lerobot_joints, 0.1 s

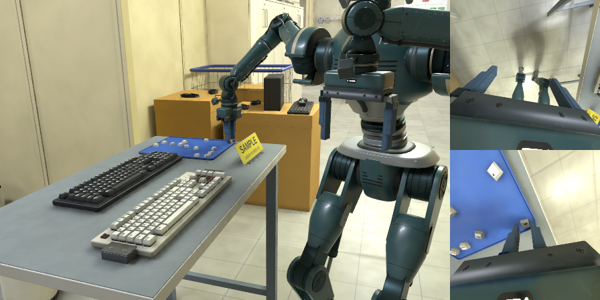R joints 62 137 -108 118 -87 49 57, 57 -563 30, 0 0 -100, -99 -16 0, 23. L joints 101 38 -88 92 -81 98 -125, 489 170 228, 0 0 -100, 0 -100 0, 110. Torso joints 387. Base. Camera 1171 509 419, -68 -68 -28, -70 72 -3
{"right_j1.pos": 62.4, "right_j2.pos": 136.9, "right_j3.pos": -107.6, "right_j4.pos": 117.6, "right_j5.pos": -87.1, "right_j6.pos": 48.7, "right_j7.pos": 57.0, "right_grip.pos": 21, "left_j1.pos": 101.0, "left_j2.pos": 37.6, "left_j3.pos": -88.4, "left_j4.pos": 91.9, "left_j5.pos": -81.0, "left_j6.pos": 97.9, "left_j7.pos": -124.9, "left_grip.pos": 100, "t1.pos": 386.8, "forward.pos": 0.0, "left.pos": 0.0, "turn_left.pos": 0.0}

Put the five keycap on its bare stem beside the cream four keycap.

{"right_j1.pos": 62.6, "right_j2.pos": 136.1, "right_j3.pos": -108.6, "right_j4.pos": 117.2, "right_j5.pos": -87.8, "right_j6.pos": 47.7, "right_j7.pos": 57.4, "right_grip.pos": 21, "left_j1.pos": 100.9, "left_j2.pos": 37.6, "left_j3.pos": -88.4, "left_j4.pos": 91.9, "left_j5.pos": -81.0, "left_j6.pos": 97.9, "left_j7.pos": -124.9, "left_grip.pos": 100, "t1.pos": 386.8, "forward.pos": 0.1, "left.pos": 0.0, "turn_left.pos": 0.0}
